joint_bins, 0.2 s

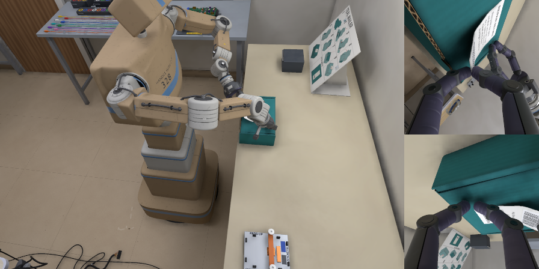R joints 102 16 -124 76 -30 18 2, 525 -81 893, 19 47 -86, -93 37 -1, 4, tips 0 -10 146, 0 11 147. L joints 65 31 -94 117 -10 -44 -72, 422 -14 907, 56 -65 -51, 67 0 74, 0, tips 0 7 146, 0 -7 146. Torso joints 485. Base. Camera 457 -879 1822, -17 60 -78, 98 17 -9

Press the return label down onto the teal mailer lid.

128 128 128 128 128 128 128 11 128 128 128 128 128 128 128 128 128 128 128 128 128 0 128 126 128 128 130 127 128 128 128 128
